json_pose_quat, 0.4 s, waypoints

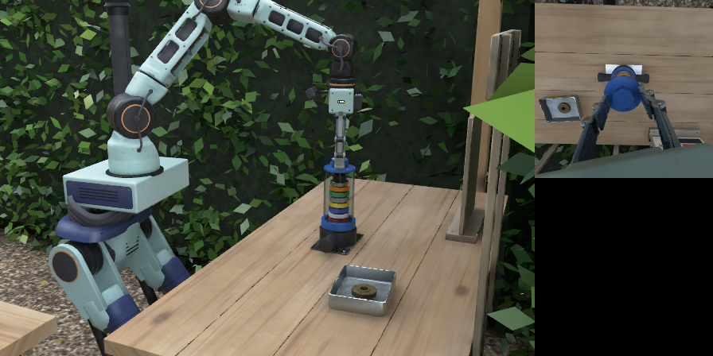R 534 187 998, 0 0 -100, -21 98 0, 60. Base. Camera 877 -1241 1344, -34 90 -26, 93 35 -1
{"arm": {"position": [0.534, 0.187, 0.998], "rotation": [0.002, 0.104, -0.995, 0.000], "gripper": 0.060}, "base": [0.000, 0.000, 0.000]}

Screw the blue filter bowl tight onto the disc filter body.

{"arm": {"position": [0.535, 0.186, 0.997], "rotation": [0.003, 0.262, -0.965, 0.000], "gripper": 0.078}}
